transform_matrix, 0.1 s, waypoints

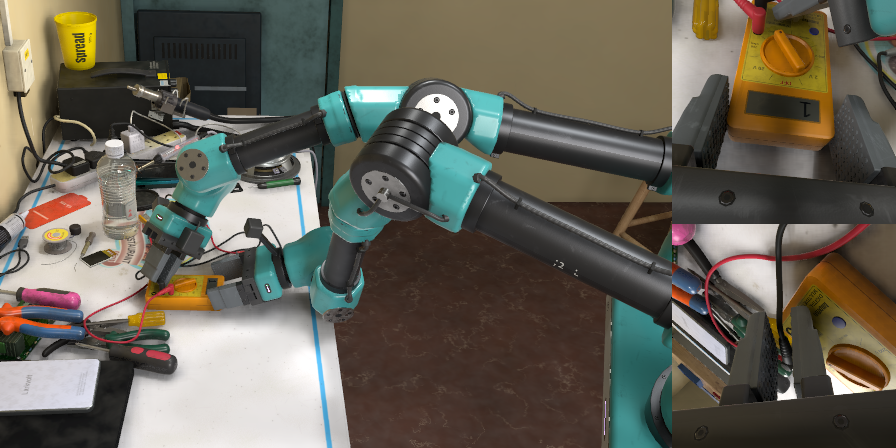R 879 25 800, 30 54 -79, -48 -63 -61, 13. L 782 -7 780, 90 29 -32, 30 -95 0, 69. Camera 305 1140 1636, 21 -84 -51, -96 -27 5
right matrix: 0.825 -0.479 0.299 0.879 -0.560 -0.628 0.540 0.025 -0.071 -0.613 -0.787 0.800; gripper: 0.013
left matrix: 0.309 0.302 0.902 0.782 0.097 -0.953 0.286 -0.007 0.946 -0.001 -0.323 0.780; gripper: 0.069

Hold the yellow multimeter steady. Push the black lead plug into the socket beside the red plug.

right matrix: 0.781 -0.499 0.376 0.879 -0.624 -0.658 0.422 0.026 0.037 -0.564 -0.825 0.804
left matrix: 0.307 0.306 0.901 0.782 0.099 -0.952 0.289 -0.006 0.946 0.001 -0.323 0.780; gripper: 0.056
